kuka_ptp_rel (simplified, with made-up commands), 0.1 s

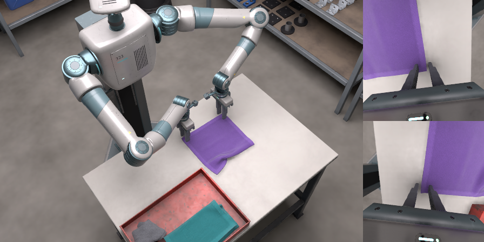R joints 69 2 -108 112 -120 84 30, 364 89 17, 5 -1 -100, 100 -6 5, 33. L joints 77 63 -121 132 51 -64 -13, 379 324 16, 5 -1 -100, -100 6 -5, 34. Torso joints 790. Base. Camera 1256 -505 1690, -48 31 -82, 61 79 -6

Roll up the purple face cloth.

R: PTP_REL {A1 -0.01, A2 -0.01, A3 0.01, A4 -0.10, A5 0.04, A6 -0.03, A7 -0.09}
L: PTP_REL {A1 0.01, A2 0.00, A3 0.01, A4 -0.09, A5 0.09, A6 0.05, A7 -0.10}
